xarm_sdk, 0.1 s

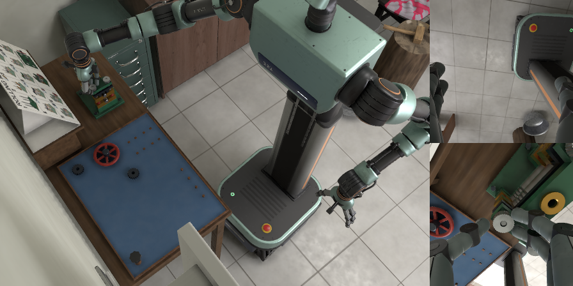R 461 -601 980, 0 0 -100, -78 -62 0, 25, tips 0 -22 144, 12 20 146, -12 20 146. L 93 310 836, 0 0 -100, 0 -100 0, 126, tips 0 75 145, 12 -74 147, -12 -74 147. Base. Camera 825 413 2446, -33 -32 -89, -73 68 2
right.set_servo_cartesian([460.6, -600.5, 980.3, 179.9, 0.2, -51.4])
right.set_gripper_position(170)
right.move_thumb(0.0, -22.5, 144.5)
right.move_index(11.5, 19.8, 146.0)
right.move_middle(-11.5, 19.9, 146.0)
left.set_servo_cartesian([92.6, 309.8, 835.6, -180.0, 0.1, 0.0])
left.set_gripper_position(850)
left.move_thumb(0.0, 75.1, 145.4)
left.move_index(11.5, -74.1, 146.5)
left.move_middle(-11.5, -74.1, 146.5)
base.move(0.0, 0.0, 0.0)

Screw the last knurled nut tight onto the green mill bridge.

right.set_servo_cartesian([459.8, -600.0, 980.1, 180.4, 0.3, -24.9])
right.set_gripper_position(122)
right.move_thumb(0.0, -17.5, 145.5)
right.move_index(11.5, 16.6, 146.9)
right.move_middle(-11.5, 16.4, 146.8)
left.set_servo_cartesian([92.5, 309.8, 835.6, -180.0, 0.1, 0.0])
base.move(0.1, 0.0, 0.0)
